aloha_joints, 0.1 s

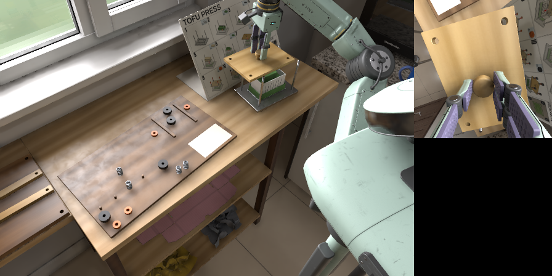R joints 50 117 -67 77 -67 115 -49, 726 -55 221, 1 0 -100, 100 -7 1, 30. Torso joints 587. Base. Camera -40 484 864, 59 -27 -76, -41 -91 1
[0.880, 2.038, -1.178, 1.338, -1.161, 2.015, -0.850, 0.25, 0.587, 0.000, 0.000, 0.000]

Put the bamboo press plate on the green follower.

[0.908, 2.050, -1.232, 1.248, -1.188, 2.010, -0.963, 0.19, 0.587, 0.000, 0.000, 0.000]
